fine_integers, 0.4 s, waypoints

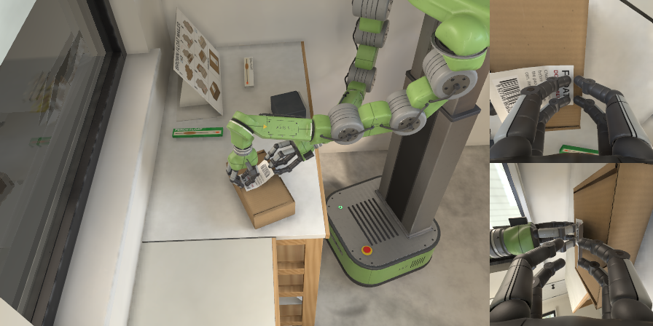R 538 28 121, 96 2 -29, -29 0 -96, 21, tips 19 -18 146, 18 18 146, -18 18 146, -18 -18 146. L 644 26 87, 8 0 -100, 100 2 8, 3, tips 18 11 146, 18 -8 145, -18 -9 145, -18 11 146. Base. Camera 869 951 1302, -16 -62 -76, -94 34 -8
53821,2759,12120,-14351,14045,-10356,2052,1851,-1812,14627,1842,1840,14565,-1842,1830,14628,-1842,-1832,14644,64388,2602,8719,21626,21960,885,321,1832,1094,14623,1842,-826,14503,-1842,-854,14506,-1842,1128,14611,0,0,0

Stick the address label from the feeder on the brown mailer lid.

53893,2770,12107,-14365,14059,-10365,2057,1851,-1821,14626,1842,1854,14611,-1842,1824,14621,-1842,-1844,14639,64436,2601,8647,21651,21984,844,1234,1836,1161,14642,1842,-1649,14821,-1842,-1554,14806,-1842,1155,14598,6,8,2
